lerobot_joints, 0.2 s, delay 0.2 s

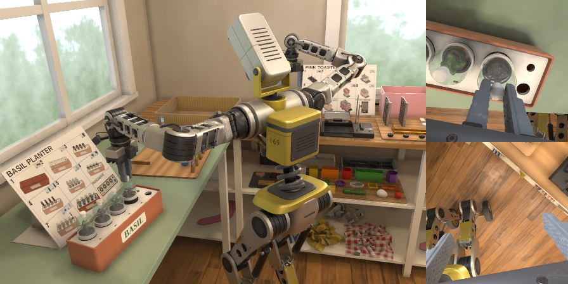R joints 3 106 31 119 -58 110 -141, 281 -350 1116, 0 0 -100, 0 -100 0, 110. L joints 71 126 -66 115 104 -93 21, 184 533 997, 0 0 -100, 49 -87 0, 17. Torso joints 373. Base. Camera -924 927 1583, 76 -52 -39, -58 -81 -6
{"right_j1.pos": 2.9, "right_j2.pos": 105.8, "right_j3.pos": 31.1, "right_j4.pos": 119.3, "right_j5.pos": -57.8, "right_j6.pos": 109.6, "right_j7.pos": -140.9, "right_grip.pos": 100, "left_j1.pos": 71.1, "left_j2.pos": 125.9, "left_j3.pos": -65.9, "left_j4.pos": 115.3, "left_j5.pos": 103.5, "left_j6.pos": -92.9, "left_j7.pos": 21.5, "left_grip.pos": 16, "t1.pos": 372.6, "forward.pos": 0.0, "left.pos": 0.0, "turn_left.pos": 0.0}

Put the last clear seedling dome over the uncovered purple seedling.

{"right_j1.pos": 2.9, "right_j2.pos": 105.8, "right_j3.pos": 31.1, "right_j4.pos": 119.3, "right_j5.pos": -57.8, "right_j6.pos": 109.6, "right_j7.pos": -140.9, "right_grip.pos": 100, "left_j1.pos": 71.1, "left_j2.pos": 126.0, "left_j3.pos": -66.8, "left_j4.pos": 115.6, "left_j5.pos": 103.1, "left_j6.pos": -92.0, "left_j7.pos": 21.5, "left_grip.pos": 15, "t1.pos": 372.6, "forward.pos": 0.0, "left.pos": 0.0, "turn_left.pos": 0.0}
